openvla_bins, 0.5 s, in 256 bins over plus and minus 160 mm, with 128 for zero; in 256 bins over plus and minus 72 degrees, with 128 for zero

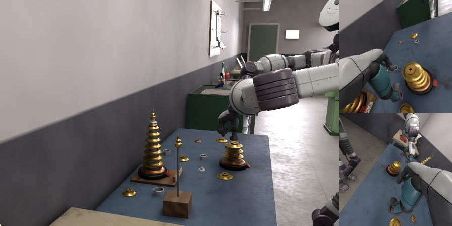R 460 -30 1880, -2 98 18, -38 16 -91, 35, tips 23 20 139, 24 96 140, 9 55 93. L 282 125 1547, -3 97 24, 42 22 -88, 29, tips 25 -24 133, 25 -93 135, 9 -54 93. Base. Camera 603, 1 -98 -21

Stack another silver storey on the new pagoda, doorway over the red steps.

128 128 128 128 128 128 74 128 128 128 128 128 128 128 128 128 46 142 57 128 88 120 64 128 128 128 128 128 128 128 128 128 128 128 128
